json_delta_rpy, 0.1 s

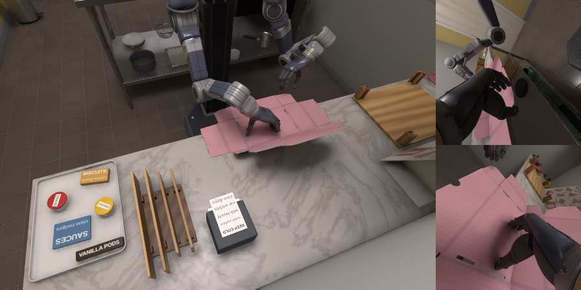R 562 -39 835, 18 1 -98, -1 100 1, 96, tips 14 -9 124, 20 101 126, 4 102 125, -12 102 122, -28 102 104. L 380 183 848, 41 -17 -90, 15 98 -12, 51, tips 15 -14 124, 21 -80 126, 4 -80 126, -12 -81 122, -28 -83 109. Base. Camera 1029 -406 1567, -52 20 -83, 33 94 3

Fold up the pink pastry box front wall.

{"right": {"grip": 0.99}, "left": {"position": {"x": -4.1, "y": -9.4, "z": -13.0}, "rotation": {"roll": -0.2, "pitch": -2.7, "yaw": -0.1}}}
